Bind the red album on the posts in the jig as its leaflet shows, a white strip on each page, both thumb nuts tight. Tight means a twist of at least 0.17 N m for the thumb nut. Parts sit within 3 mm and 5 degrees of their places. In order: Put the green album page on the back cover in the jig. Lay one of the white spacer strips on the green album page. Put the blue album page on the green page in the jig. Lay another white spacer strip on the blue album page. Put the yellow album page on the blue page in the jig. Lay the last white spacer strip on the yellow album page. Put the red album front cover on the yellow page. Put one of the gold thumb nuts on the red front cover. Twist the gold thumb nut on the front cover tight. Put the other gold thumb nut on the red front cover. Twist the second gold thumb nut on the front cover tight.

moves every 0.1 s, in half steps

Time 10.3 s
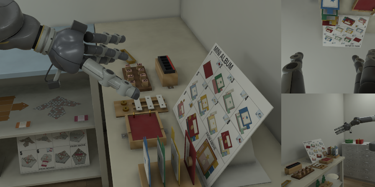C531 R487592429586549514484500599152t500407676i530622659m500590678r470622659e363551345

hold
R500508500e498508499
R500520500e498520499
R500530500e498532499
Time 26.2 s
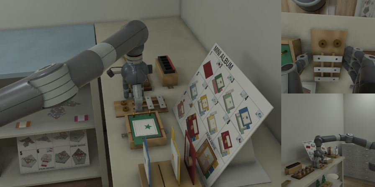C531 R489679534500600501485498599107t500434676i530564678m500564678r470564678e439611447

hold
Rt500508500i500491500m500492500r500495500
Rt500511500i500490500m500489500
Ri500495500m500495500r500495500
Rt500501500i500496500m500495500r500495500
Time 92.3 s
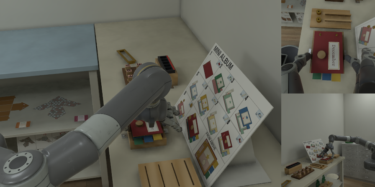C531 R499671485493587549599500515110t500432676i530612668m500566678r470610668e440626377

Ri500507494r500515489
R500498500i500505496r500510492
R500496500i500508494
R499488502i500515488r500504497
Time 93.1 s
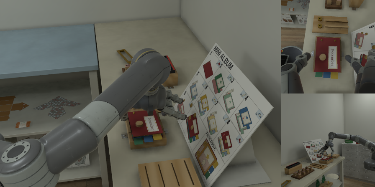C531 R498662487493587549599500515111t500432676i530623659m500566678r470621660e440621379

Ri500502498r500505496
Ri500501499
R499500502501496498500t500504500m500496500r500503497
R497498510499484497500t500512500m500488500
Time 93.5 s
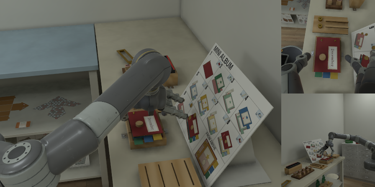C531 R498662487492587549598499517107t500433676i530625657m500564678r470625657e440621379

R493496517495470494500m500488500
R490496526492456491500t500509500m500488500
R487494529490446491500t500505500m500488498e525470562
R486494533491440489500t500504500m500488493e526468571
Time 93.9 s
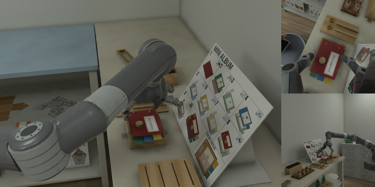C531 R495661493482590540586495551081t500443676i530625657m500548677r470625657e444616389

R484492537491438489500t500506500m500488488e523464576
R482492536489438488500t500508499m500487484e517460579
R484494537489438488500t500512492m500489489e512460581
R485494535489436488500t500512488m500491494e509464580
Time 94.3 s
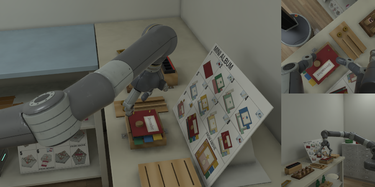C531 R492660500475594522552494585055t500454672i530625657m500532661r470625657e448608406

R483492535489436488500t500513484m500498498
R482494536491438487500t500511488m500497500
R480496538491438487500t500508493m500499500
R480502538493436487500t500503501e496478560
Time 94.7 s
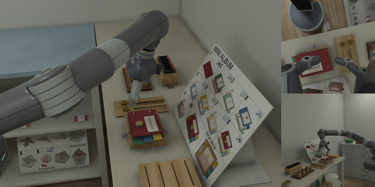C531 R488659508477597504505497600038t500467658i530625657m500529660r470625657e448600422

R481506540498436487500t500496506i500497503m500495498r500496503e498488547
R482516538502438486500t500497501i500500501m500499500r500500501e499494535
R479520540504438487500t500500498e499496525
R481522542506438487500t500503497i500501499m500502501e500500519
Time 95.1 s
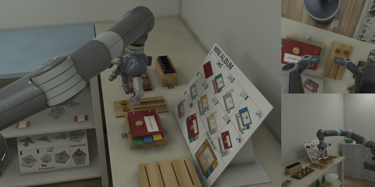C531 R484663517487599497457497590038t500465659i530624658m500527660r470624657e448598430

R481524540506438487500e502504515
R482524538508440488500t500502499e503508509
R482520536508444488500t500503499i500502498e503508505
R484518531507452490500e503506503
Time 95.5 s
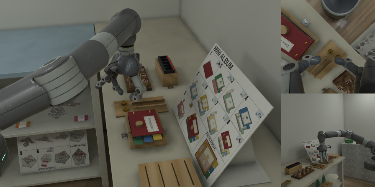C531 R480668525497600498422499563037t500468658i530623659m500528660r470624657e449599433

R486516525504462493500t500502500e503506503
R494508513503480497500
R499502504503494499500
hold
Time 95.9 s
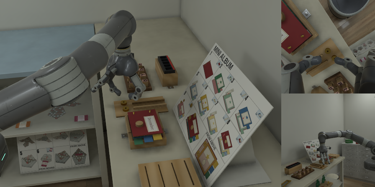C531 R479669528500600500414500551035t500469658i530623659m500528660r470624657e449600434

hold
R498514499500498500500
R498530499500494500500
R501538498500492500500
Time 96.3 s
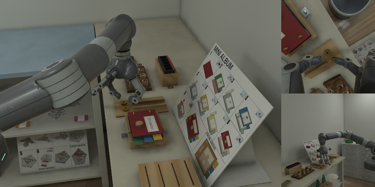C531 R479674528500600500413500549035t500469658i530623659m500528660r470624657e450602433

R501538498500492500500
R499536497500494500500
R500534500500494500500e509524497
R500526500
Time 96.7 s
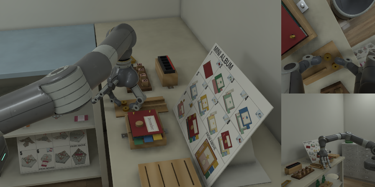C531 R479681527500600500411500545035t500469658i530623659m500528660r470624657e452606433

R500516500500498500500
R498506499
R500502500
hold
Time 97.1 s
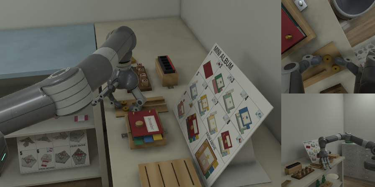C531 R479683527500600499410500544035t500469658i530623659m500528660r470624657e452607433

hold
Rt500504500i500502498m500496500
Rm500495500
Rt500504500m500495500
Rt500504500m500495500
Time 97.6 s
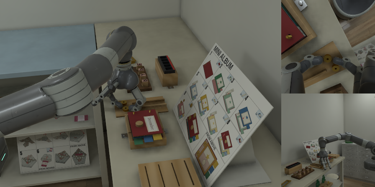C531 R479683527500600500410500544027t500473658i530622660m500524660r470624657e452607433

Rm500495500
Rt500503500m500495500
Rt500503500m500495500
Rt500504500m500495500
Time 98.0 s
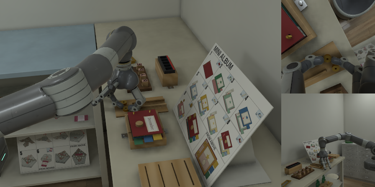C531 R479683527500600500410500544019t500476659i530622660m500518660r470624657e452607433

Rt500504500m500499500
Rt500501498i500502498m500497498r500499501
Rt500502498i500498501m500495497r500494505
Ri500495504r500493506
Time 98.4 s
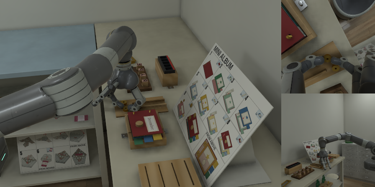C531 R479683527500600500410500544017t500477658i530618663m500517660r470621660e452607433

Rt500503499i500494505m500494498r500492506
Ri500496503r500492506
Rr500492506
Ri500498501r500492505
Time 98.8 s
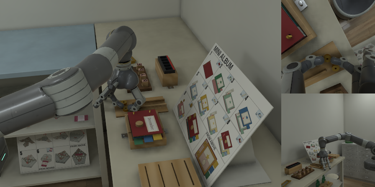C531 R479683527500600500410500544016t500477658i530612667m500517660r470612667e452607433

Ri500498502r500492505
R501500498i500496502r500492505
R501492498i500495503r500493504
R504480495
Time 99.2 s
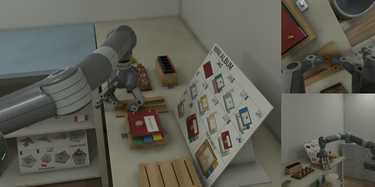C531 R479682527500600499410500544016t500477658i530607670m500516660r470603672e452607433

R511462491500496500500i500495503r500496502
R519450485500490500500
R529442473500480500500e488474486
R538442466500470500500
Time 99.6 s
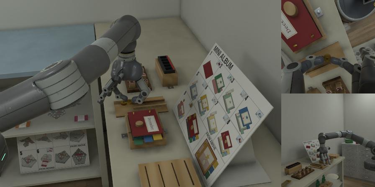C531 R484671523500600500406500534016t500477658i530603672m500516660r470600674e450601431

R548454460500464500500t500503498i500498501
R553468458500462500500
R553482458500464500500
R550494461500466500500e502504488
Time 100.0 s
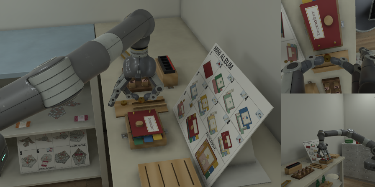C531 R495664514500600500400500506016t500477658i530602673m500516660r470600674e447597427

R543502469500474500500i500498501
R535506475500480500500
R519502485
hold
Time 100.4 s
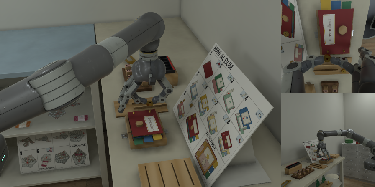C531 R502665509499600501400499493016t500477658i530601674m500516660r470600674e448599426

R500500500499500497500
hold
R501500498
R500504494
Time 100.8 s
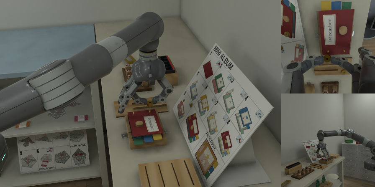C531 R502665509500600500400500493016t500477658i530600674m500516660r470600674e448598426

R499510489
R499514489
R499514491
R500512494
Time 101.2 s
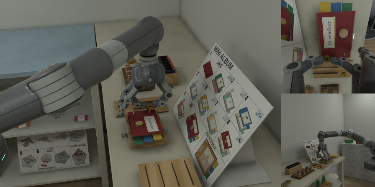C531 R502668507500600500400500493016t500477658i530600674m500516660r470600674e448599424

R499510496
R500508500
R500506500
R500506500
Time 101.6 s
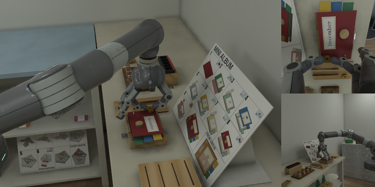C531 R502670507500600500400500493016t500477658i530600674m500516660r470600674e448600423

hold
R500502500
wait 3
R500500500500504500500
R500500500500514500500e503508497
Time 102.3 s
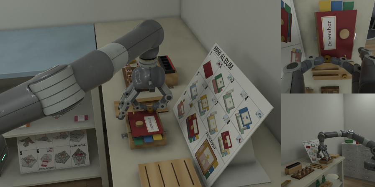C531 R502670507500600500400500495016t500477658i530600674m500516660r470600674e449600423

R500500500500546500500
R499502502500580500500
R499502502500596500500e504506501
R501500503500598500500
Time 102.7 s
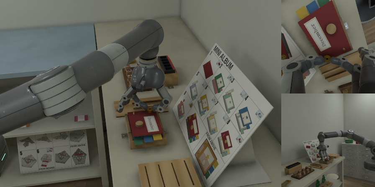C531 R502670507500600500411500545016t500477658i530600674m500516660r470600674e449601423

R502500501500598500500e504510501
R502500501500598500500
R500500500502598501500
R502500501500598500500e504510499
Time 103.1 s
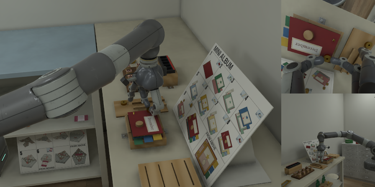C531 R502670507500600500466500594016t500477658i530600674m500516660r470600674e450602423

R503500499500598500500
R503502499500598500500
R501502498500598500500e506514495
R501502498502598501500e511524493
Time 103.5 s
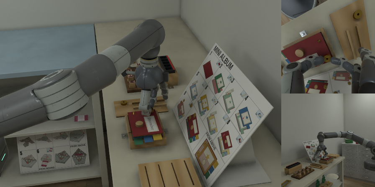C531 R502671507500600499539500592016t500477658i530600674m500516660r470600674e451605423

R501500498502594501500
R501500498500564500500e503508499
R500502500500524500500
R500500500500504500500
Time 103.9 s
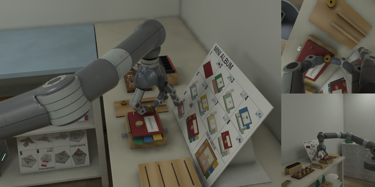C531 R503671507500600500577500564016t500477658i530600674m500516660r470600674e451607423

hold
Rm500496498
R498502499500496500500t500501499m500498499
R499502497500490500500t500499500m500501500
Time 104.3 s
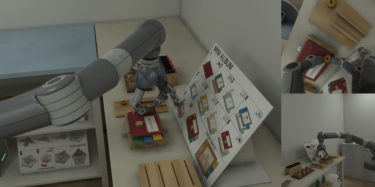C531 R503671507500600500577500564016t500477658i530600674m500517660r470600674e451607423

R496504499500460500500t500498500m500502500e491476501
R498502499500426500500t500496500m500503500e483460507
R498500499500408500500m500504500
R500500500500404500500t500498500m500503500
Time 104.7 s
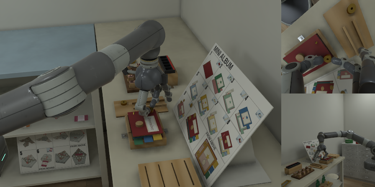C531 R502671507500600500538500593022t500474658i530600674m500520660r470600674e449601424

R500500500500404500500e498494499
R497498501500404500500i500506497m500502500r500506497
R498500499500404500500t500501500i500515491r500514491e498498499
R499500497500404500500i500516490r500518489
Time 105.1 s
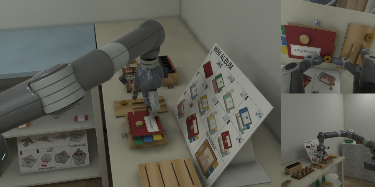C531 R502671507500600500466500594025t500473657i530607671m500522660r470605671e449600424

R501500498500404500500i500515488r500515489e500500500
R500498500500404500500i500508493r500511491
R500500500500406500500i500505496r500505495e500498500
R498500499501406498500r500503497
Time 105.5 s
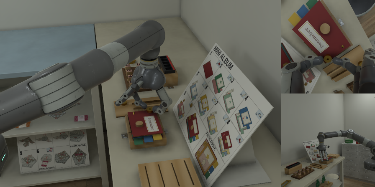C531 R502671507500600500412500547025t500474657i530617664m500523660r470618663e448599424

R499500497500404500500r500503498e498498499
R501500498500404500500i500505496
R502500501500424500500i500504496
R500498500500462500500r500505496
